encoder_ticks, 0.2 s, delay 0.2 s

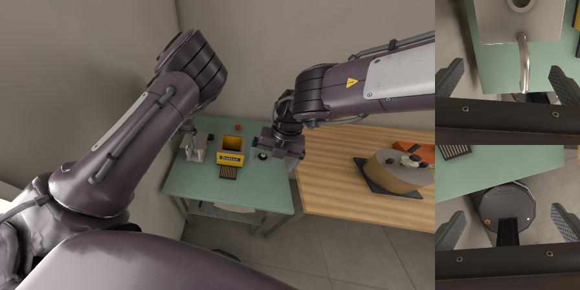R joints 150 3 -142 110 -28 44 -167, 441 -41 309, 0 0 -100, 0 -100 0, 110. L joints 115 -18 130 90 58 24 -158, 525 342 191, 0 0 -100, 4 -100 0, 110. Torso joints 787. Base. Camera 130 28 696, 62 23 -75, 34 -94 0
3759,2078,434,3296,1729,2547,149,110,3359,1846,3523,3075,2713,2318,247,110,787,0,0,2048

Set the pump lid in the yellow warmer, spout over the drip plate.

3759,2078,435,3297,1728,2547,150,110,3361,1890,3559,2899,2737,2421,458,110,787,0,0,2048
